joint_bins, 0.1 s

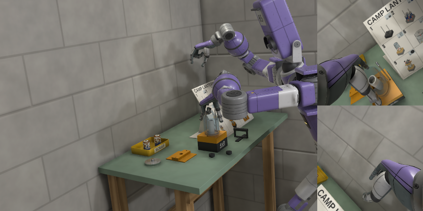R joints 115 79 -37 119 -114 98 -136, 465 -394 381, 32 -11 -94, 89 -30 34, 28, tips 16 17 124, 15 77 126, 6 44 74, -10 40 66. L joints 116 15 -81 114 57 -82 64, 443 -113 146, 0 -1 -100, -82 57 0, 64, tips 15 7 125, 15 -100 125, 6 -44 68, -10 -42 60. Torso joints 388. Base. Camera 588 1597 643, 5 -97 -23, -99 -3 -11

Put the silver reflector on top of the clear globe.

128 128 128 128 128 128 128 74 128 128 128 128 128 128 128 128 128 128 128 128 128 128 128 128 128 128 128 169 128 128 128 128 128 128 128 128 129 128 128 129 128 128 128 128
